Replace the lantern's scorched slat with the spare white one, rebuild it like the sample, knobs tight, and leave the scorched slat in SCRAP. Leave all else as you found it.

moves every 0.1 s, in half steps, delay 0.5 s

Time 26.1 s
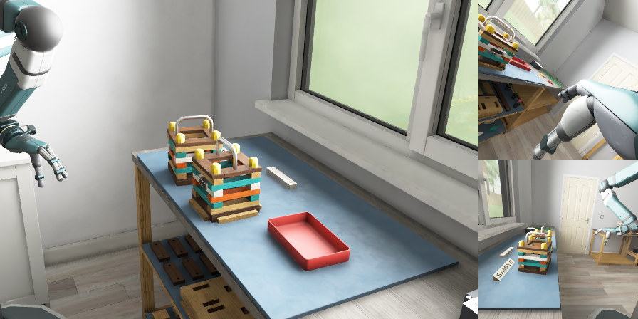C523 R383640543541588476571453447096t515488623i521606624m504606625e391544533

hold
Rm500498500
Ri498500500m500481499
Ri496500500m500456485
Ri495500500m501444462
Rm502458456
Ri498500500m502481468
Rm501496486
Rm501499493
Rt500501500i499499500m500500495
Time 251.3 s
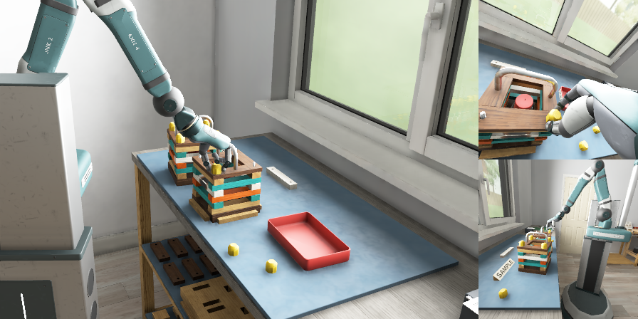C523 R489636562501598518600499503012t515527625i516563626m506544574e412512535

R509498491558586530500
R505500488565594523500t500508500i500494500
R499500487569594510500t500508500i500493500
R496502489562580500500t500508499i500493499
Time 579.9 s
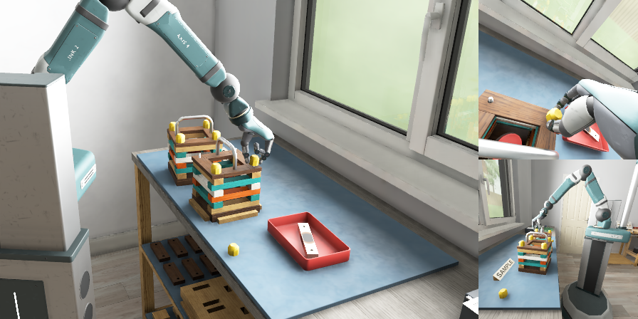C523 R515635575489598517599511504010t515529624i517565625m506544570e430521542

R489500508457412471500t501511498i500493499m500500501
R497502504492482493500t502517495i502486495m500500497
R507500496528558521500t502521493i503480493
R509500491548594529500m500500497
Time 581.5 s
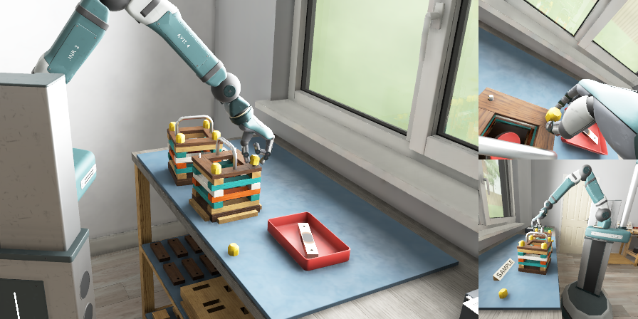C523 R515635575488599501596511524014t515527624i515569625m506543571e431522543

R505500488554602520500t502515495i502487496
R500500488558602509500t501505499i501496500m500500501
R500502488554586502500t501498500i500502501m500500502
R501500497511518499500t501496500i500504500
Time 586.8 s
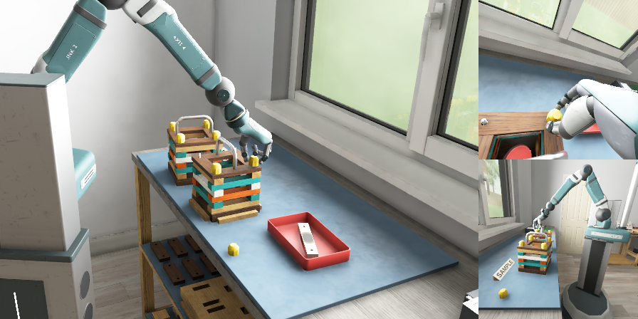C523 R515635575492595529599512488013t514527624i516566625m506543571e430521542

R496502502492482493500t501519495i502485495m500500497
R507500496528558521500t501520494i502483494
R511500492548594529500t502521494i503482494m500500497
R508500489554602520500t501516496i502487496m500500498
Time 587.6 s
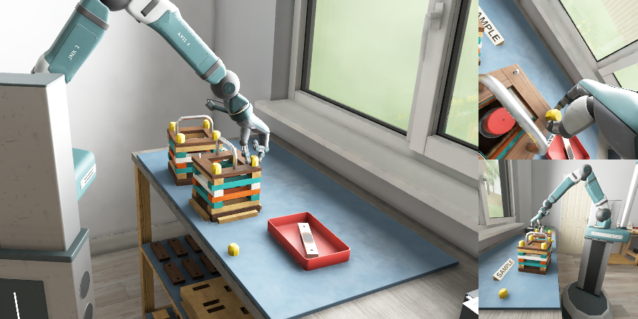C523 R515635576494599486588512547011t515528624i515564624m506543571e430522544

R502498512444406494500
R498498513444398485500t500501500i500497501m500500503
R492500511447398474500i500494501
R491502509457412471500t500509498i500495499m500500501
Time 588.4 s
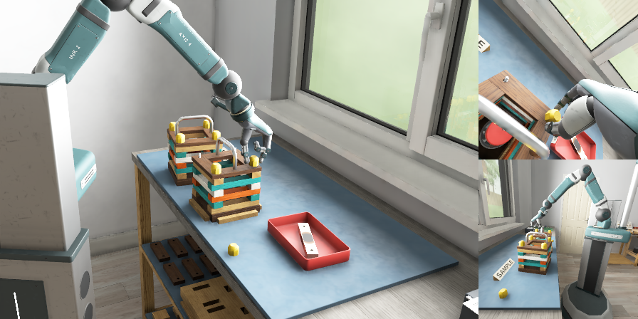C523 R515635575496599484586511549015t515525625i515566626m507543573e431522544

R502500487558602509500t501503500i500498500m500500501
R498502488554586502500t500499500i499502501
R500500496511518499500t501497500i500504500
R504498507463444500500i500503500
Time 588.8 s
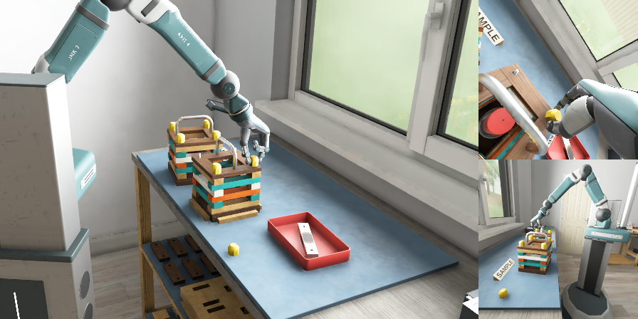C523 R515635576495599486588511546011t514528624i516565625m507543571e430522544

R502498512444406494500
R496498514444398485500
R492500511447398474500
R490502510453406469500m500500501
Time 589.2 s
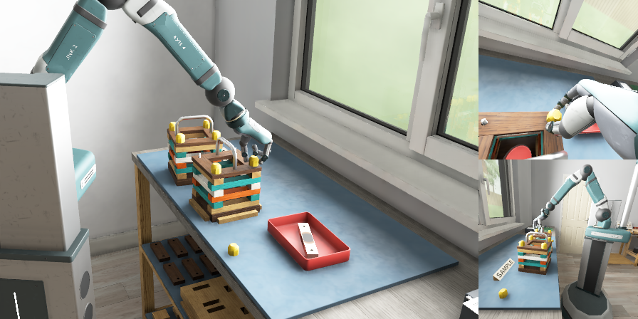C523 R515635575492595529599511489014t514526624i516567626m507543571e430521542

R492502507471442477500i499501500m500500502
hold
R500500500497496499500
hold
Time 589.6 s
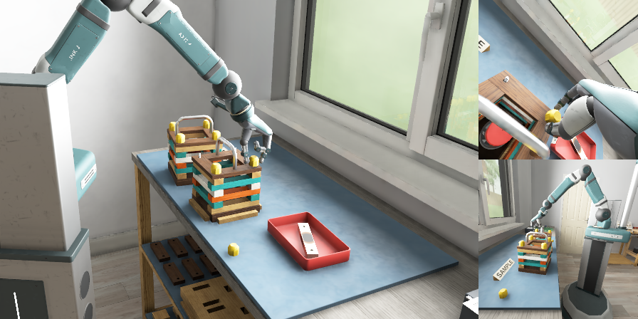C523 R515635576496599484586511549017t515524624i516569625m507543572e431522544

Rm500500501
hold
hold
R500500500500502500500t500505500i500490500
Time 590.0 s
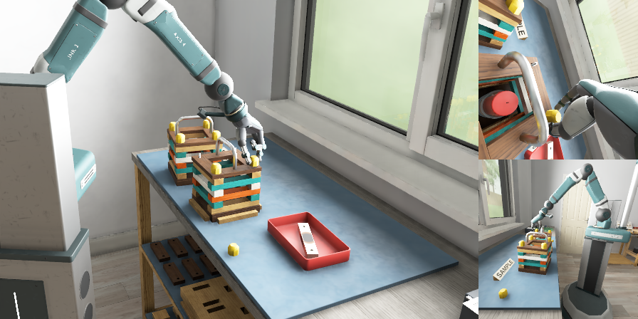C523 R515635576518594470566512575017t515524624i515569625m507543573e429521545

R500500500505508504500t500503500i500497500
R505500497520542516500t501513497i502489497m500500498
R510498492539578529500t502523493i503481493m500500497
R509498491549596528500t504530488i505473488
R505500488554602520500t503522493i503480493
R501500486558602509500t501507498i502494498m500500501
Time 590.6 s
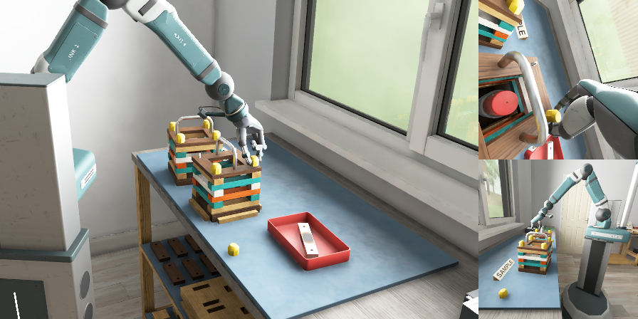C523 R515635576517594470566512574014t515525625i515566626m507543574e429521545

R499500485552586503500t500498500i501502500
R500500496510518501500t500496500i500504500
R501498506465444499500m500500501
R502498512444406494500
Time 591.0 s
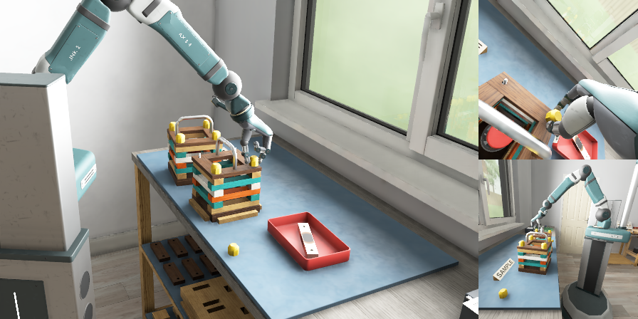C523 R515635576489599498595511530011t515528624i515563625m507543571e431522544

R498500513444398485500t500505501i499497501m499500502
R492500511447398474500t501510501i500492501
R490500510457414471500t501508499i500495499m500501500
R497500504492484493500t502517494i503485494m500500497
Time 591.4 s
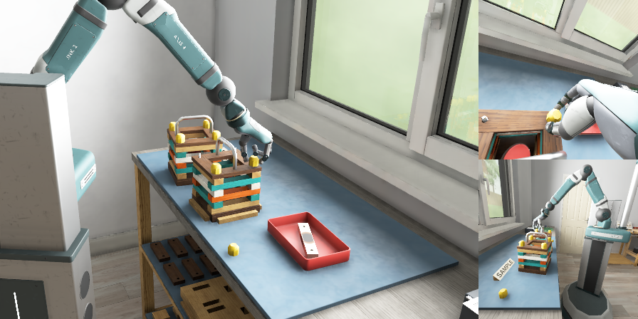C523 R515635575489597521599511499015t514525624i516567625m507543572e430521542

R507500496528556521500t503527489i505475489
R509498491548594529500t503529488i505473488m500500497
R505498488554602520500t503522493i502481493m500500498
R500498488558602509500t503507499i499494499m500500501
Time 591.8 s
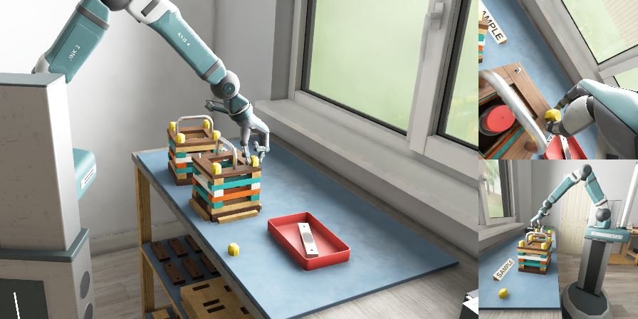C523 R515635576505597476577511563013t515526625i515566626m506543574e430522544

R498498488554588502500t503498501i501502501
R501498497512518500500t504496500i500504500
R502498508464444501500i500503500
R502500512444408494500t501499500
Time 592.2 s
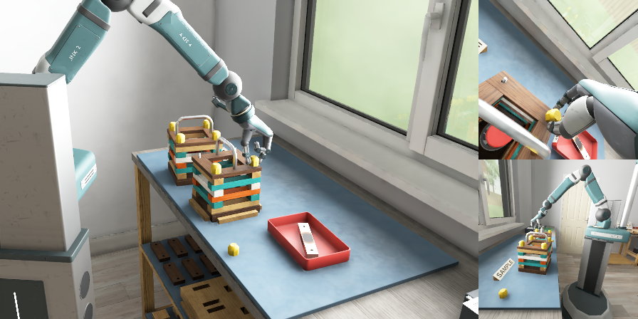C523 R515635575489599498595511530010t512528624i516563624m506543571e431522544

R498500513444398485500t501506500i499497500m500500502
R491500509447398474500t500501500i499494500
R490500508457414471500t501511497i500492498m500500501
R499500503492482493500t502522493i503482494m500500497
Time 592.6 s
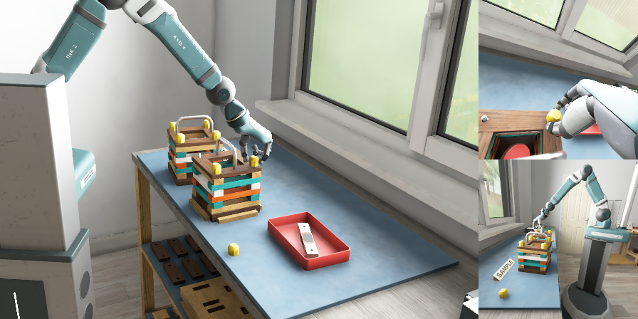C523 R515635575490597520599511500015t514525624i516567625m506543572e430521542

R505498497528558521500t502526491i503479491
R509498491549594528500t502521493i503483493m500500497
R506498490554602520500t502517495i502486495m500500498
R500498488559602511500t501506498i501496499m500500501
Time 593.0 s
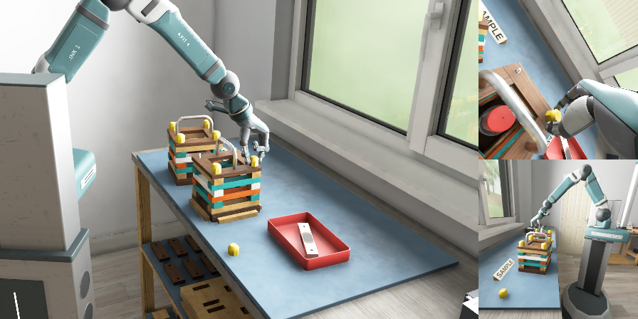C523 R515635576505597476577511563014t515526624i515565625m506543573e430522544

R499500487554588502500t501499500i500501500
R500500496512518500500t502498500i500502500
R502498508463442500500
R502498512444406494500t501499500
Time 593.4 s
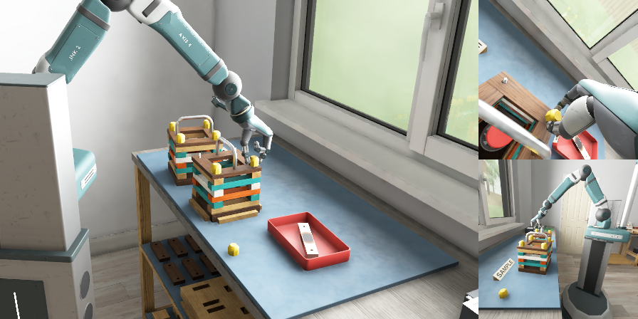C523 R515635575489599498595511530011t514528624i516564624m506543570e431522544

R498500513444398485500t501502500i500501500m500500503
R491500509447398474500t502512498i501493499m500500501
R491500509457414471500t502521495i502484496m500500498
R499500503492484493500t503529490i504475491
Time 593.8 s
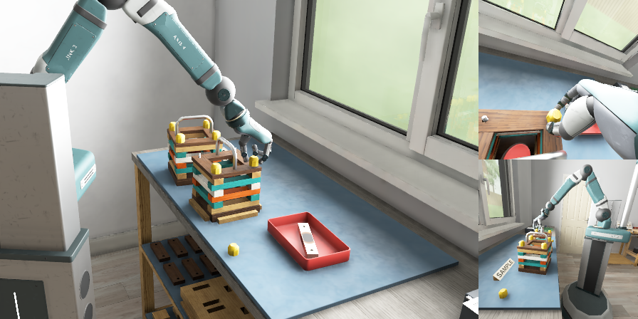C523 R515635575489597521599511499014t514526624i516567624m506543571e430521542

R507498496529558520500t502528489i504475490m500500497
R510498492548594529500t502530488i503474489m500500497
R506500490553602521500t502523493i499479492
R502500487559604511500t503508498i498493498m500500501
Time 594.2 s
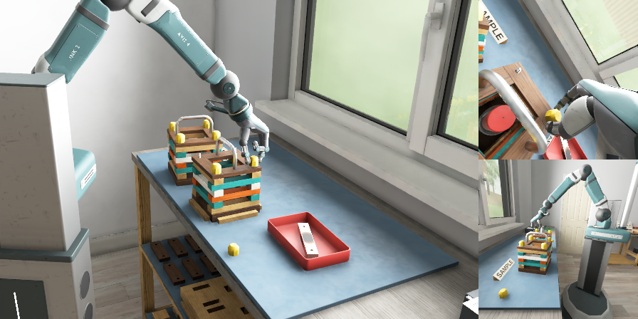C523 R514635576505597476577511563012t516527624i516565624m506543573e430522544

R500500484554590502500t503499500i502502500
R502500495512520500500t503498500i501502500
R503498505465444499500t502499500
R502498512444406494500
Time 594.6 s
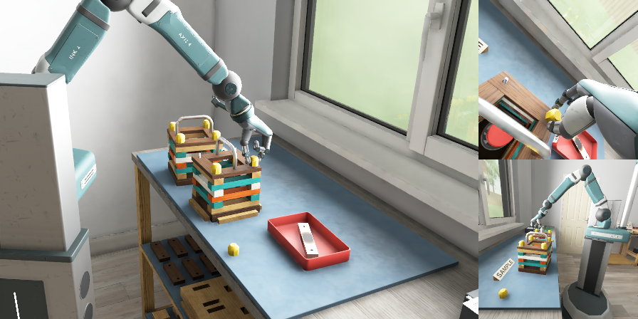C523 R515635576489599497594511531010t512528624i518563624m507543569e431522544

R498498513444398485500
R492500511447398474500i500499500
R490502510453406469500
R492502507471442477500t500502500
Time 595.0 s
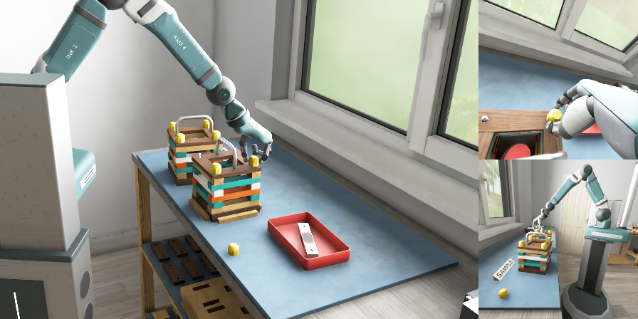C523 R515635575489597521599511499014t515526624i519566625m506543570e430521542

Rt500502499
R500500500
R500500500500500500500t500502499
Ri500499500
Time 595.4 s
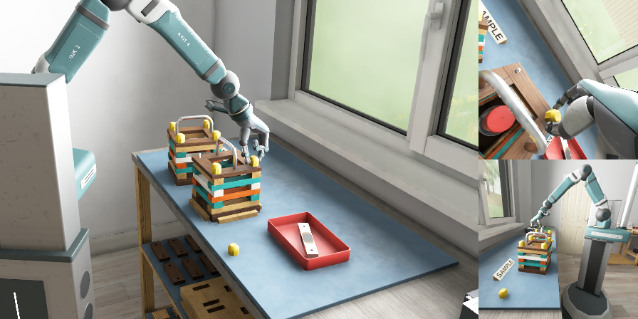C523 R515635576506597476577511563014t516525624i519566625m506543570e430522544

Rt500504500i497500500m500500504
Rt501515497i498489497m500500502
R502500499505508504500t502525492i501478492m500501498
R507500496521542518500t503528490i503475490m500500497
R512498493539578529500t503529489i503474489m500500497
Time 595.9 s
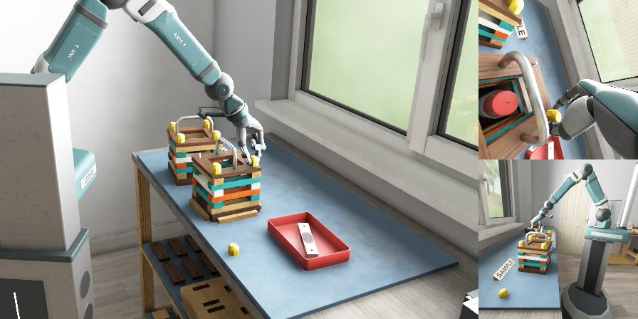C523 R514635576518594470566512575014t516525624i519565625m506543570e429521545

R510498490548596529500m500500497
R505500488553600521500t503523493i499480492m500500498
R502500487558602509500t503508498i498493498m500500501
R499500487554588502500t503498500i499502500
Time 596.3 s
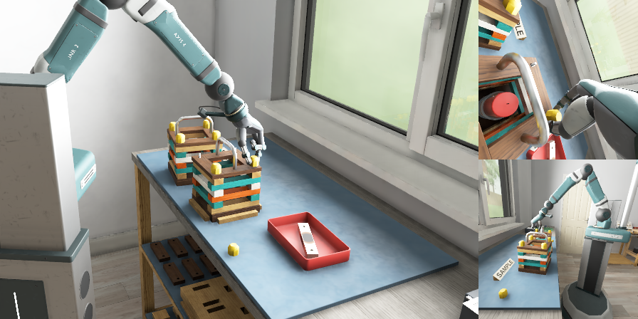C523 R514635576513595472570511571011t515528624i518563625m507544571e429521545

R502500495512518500500t503498500i501502500
R503498505463442500500
R502498512444406494500
R498498513444398485500t501500501i496500501m500500505
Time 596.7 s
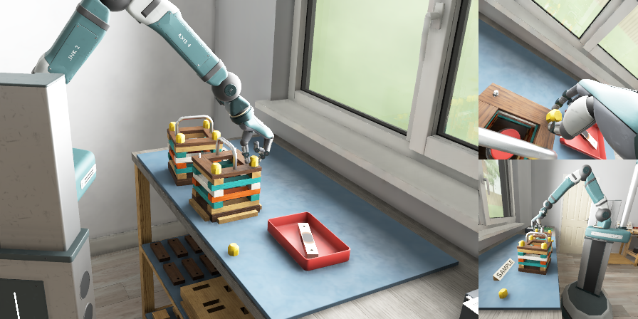C523 R515635576487599510599511513010t511528624i520562625m507544568e431522543

R491500509447398474500t502505500i496500500
R489502508457414471500t502517496i498488496m500500501
R497502504492484493500t502527491i502477490m500500497
R507498496528558521500t502529489i504473488
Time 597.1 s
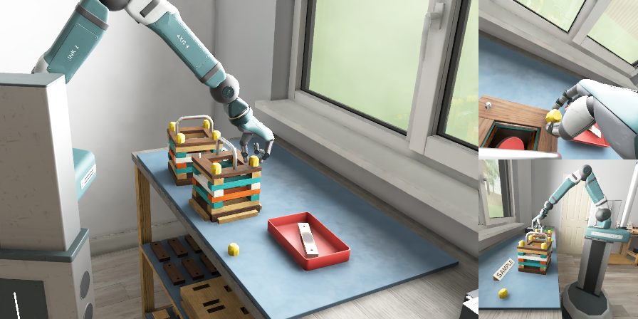C523 R515635575487599508598511516014t514525624i520565625m506544569e431522542

R510498490548594529500t501523492i503479492m500500497
R507498487554602520500t501517495i503485495
R501500486558602509500t500506499i501495499m500500501
R499500485554586502500t501499500i500501500
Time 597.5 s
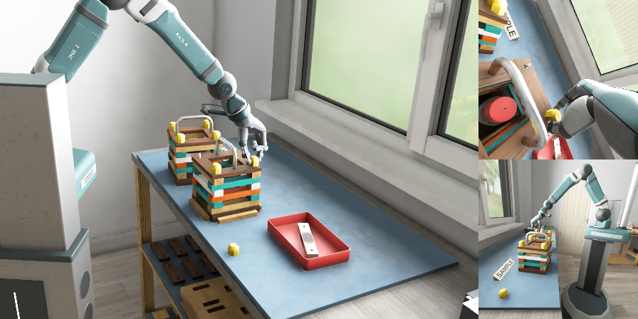C523 R514635576511596473572511568012t515527624i516565625m507543573e430521545

R500500496511518499500t501498500i499502500
R501500506463444500500
R502500512444406494500
R498498513444398485500t500503500i500501501m500500503
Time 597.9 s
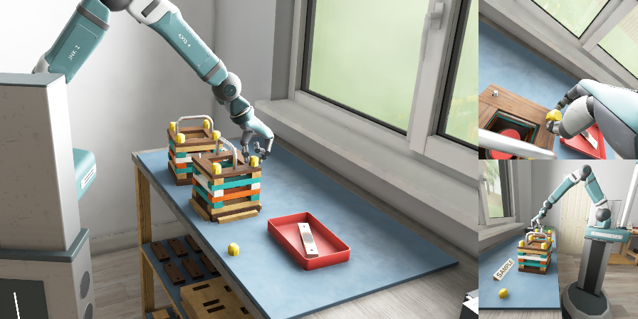C523 R515635576487599510599511512011t514528624i516564624m507544569e431522543

R492498511447398474500t501512498i501493499m500500501
R491500509457414471500t502521495i503484496m500500498
R499500503492482493500t503528490i504476491
R507498496528556521500t502528489i504475490m500500497
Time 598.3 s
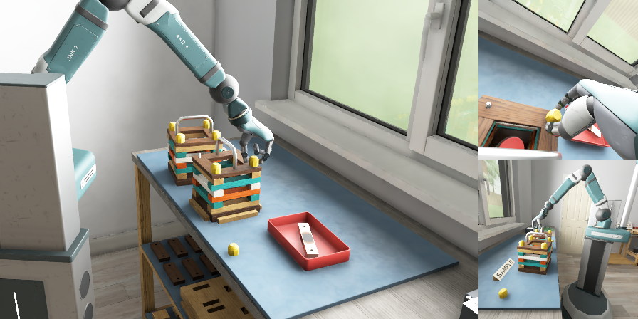C523 R515635575488599508598511516015t515525624i515566624m507543571e431521542

R510500492548594529500t502529488i503474489m500500497
R506500490555604522500t503522493i501481493
R502500487559604511500t503508498i501494498m500500501
R499500487555588504500t503499500i501502500
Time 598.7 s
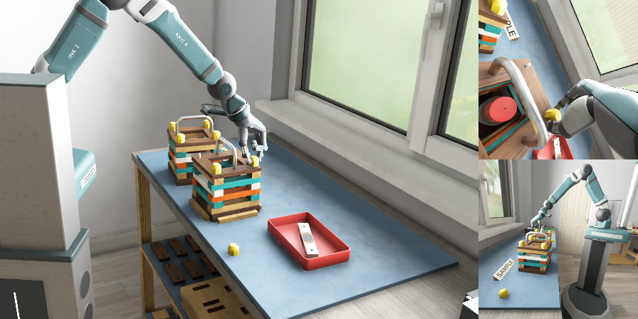C523 R515635576511596473572511568012t516528624i516565625m507543571e430521545

R500500496512520500500t503498500i501503500
R504498507466446500500i501502500
R502498512446408493500
R498500513444400485500t501500500i499498501m499500505
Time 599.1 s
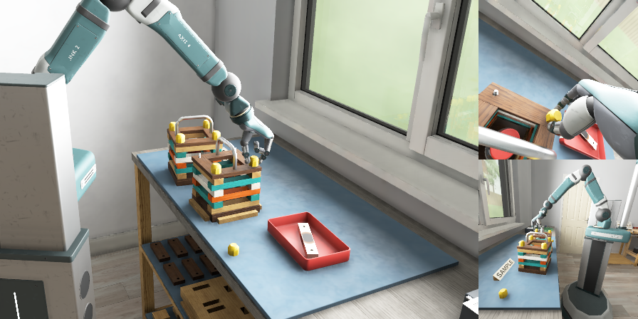C523 R515635575488599510598511514011t511528624i515564624m507543568e431522543

R491500509447398474500t501505499i499498500m499500504
R491502509457414471500t502517496i501488497m500500501
R497500504492484493500t503527491i503479491m500500497
R507498496528558521500t502530489i503476490
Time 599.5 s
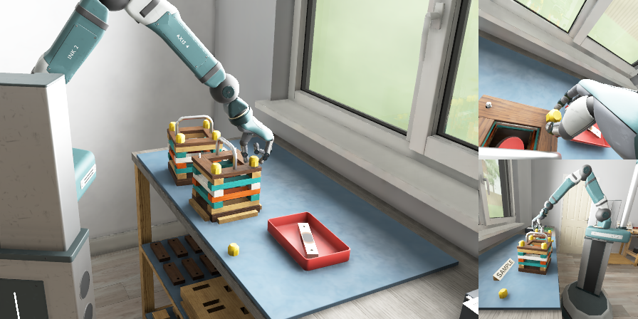C523 R515635576487599508598511516015t514525624i517567624m507543570e431522542

R510498492548594529500t503530489i503475490m500500497
R508498489554602520500t503523493i503482494
R501500486558602509500t501508498i502494498m500500501
R499500487554588502500t501499500i501501500
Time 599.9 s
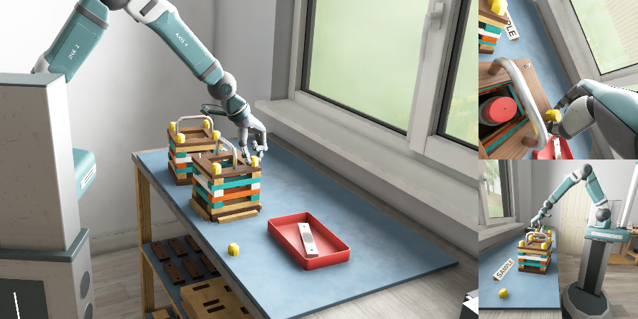C523 R515635576511596473572511568012t516527624i516564624m506543573e430521545

R501500497512520500500i500501500
R504498507466444500500
R502498512444406494500
R497498511444398485500
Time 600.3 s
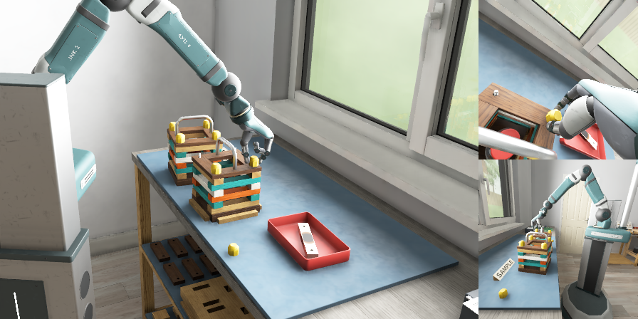C523 R515635575488599510598511513011t513528624i516564624m506543569e431522543

R491500509447398474500t500502499
R490502510453406469500
R492502507471442477500t500502499
Rt499503499
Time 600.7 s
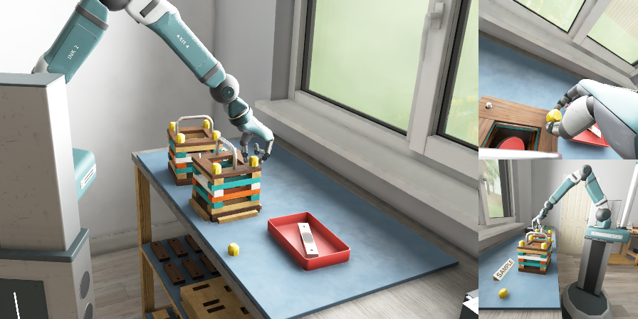C523 R515635576487599508598511516014t515525624i517566624m506543571e431522542

hold
R501500502500500500500i500499499
hold
Rt500504500i499499500m500500503
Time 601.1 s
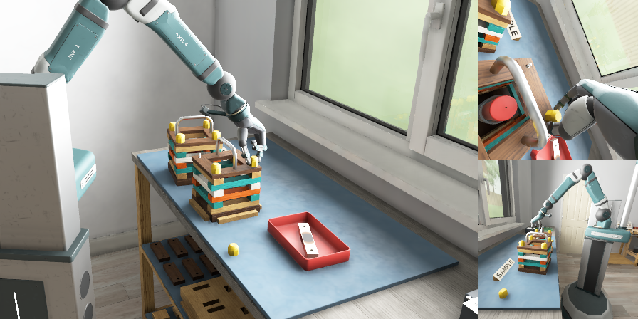C523 R514635576515594471568512572014t515525624i517566624m506543571e430521545

Rt502515497i501489498m500500501
R502500499505508504500t503525492i503479493m500500497
R507500496520542516500t503527491i503477491m500500497
R511498494539578529500t503528490i503476490m500500497
R509498491548596529500t503529490i502475490m500500497
R507500487553602521500t503522493i502481493m500500498
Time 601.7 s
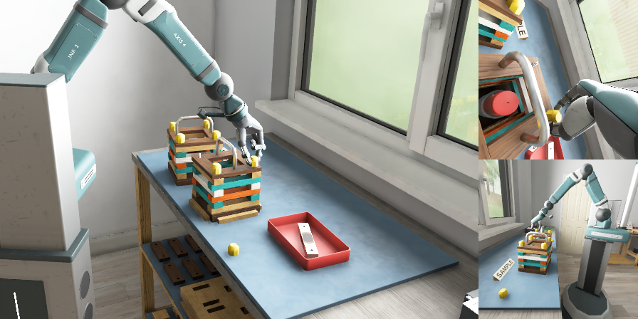C523 R514635576517594470566512575014t515526623i516566624m506543572e429521545

R501500486558602509500t502508498i500494498m500500501
R499502485554586502500t501499500i501501500
R500500496512518500500t501498500i500502500
R504498507463444500500t501499500i500501500
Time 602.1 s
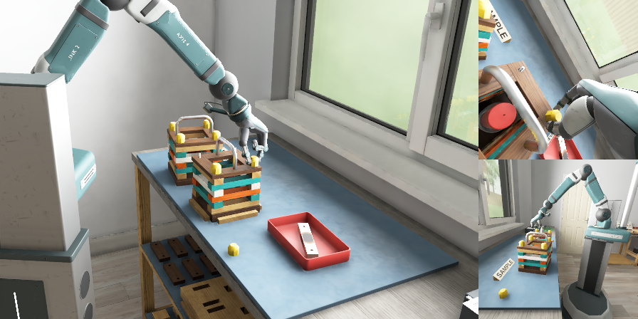C523 R515635576499598482584511554011t514528624i517563624m506543569e431522544

R502498512444406494500
R496500514444398485500t501505499i499500500m500500505
R491500509447398474500t502517496i501488497m500500502
R491500509457412471500t503528491i503478492m500501499
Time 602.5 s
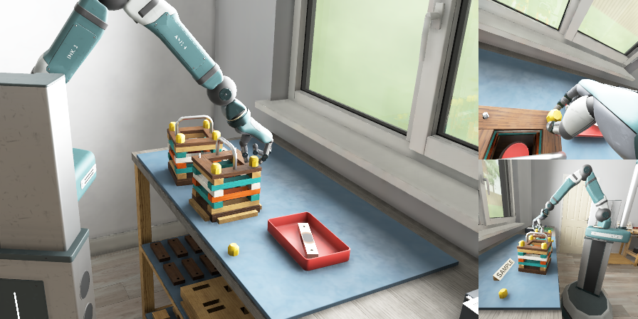C523 R515635575492596528599511490012t513527624i516565624m506543569e430521542

R499500503492482493500t503530489i504475490m500500497
R507498496529558520500t502529489i504475490m500500497
R510498492549594528500t502529489m500500497
R506500490555604522500t503522493i499481493m500500498
